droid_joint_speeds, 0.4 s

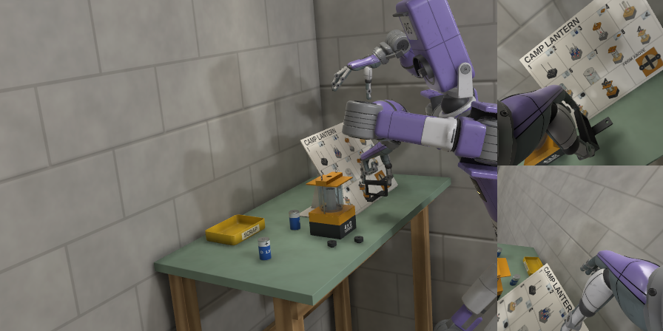R joints 112 117 -31 128 -72 73 -158, 321 -382 390, 34 0 -94, 94 0 34, 96, tips 15 -12 123, 21 106 124, 4 106 125, -13 107 122. L joints 133 -12 -95 118 61 -82 101, 287 -210 123, 0 0 -100, -82 58 0, 47, tips 15 -5 125, 15 -90 126, 6 -45 63, -10 -42 56. Torso joints 389. Base. Camera 593 1596 643, 5 -97 -23, -99 -3 -11

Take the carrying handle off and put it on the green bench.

[0.00, 0.00, 0.00, 0.00, 0.00, 0.00, 0.00, 0.00, 0.000, 0.000, 0.000, 0.000, 0.000, 0.000, 0.000, 0.000, 0.000, 0.000, 0.000, 0.000, -0.63, -0.01, -0.18, -0.06, -0.55, -0.22, -0.12, 0.67, 0.000, 0.000, 0.000, 0.000, 0.000, 0.000, 0.000, 0.000, 0.000, 0.000, -0.003, -0.002, 0.000, 0.000, 0.000, 0.000]
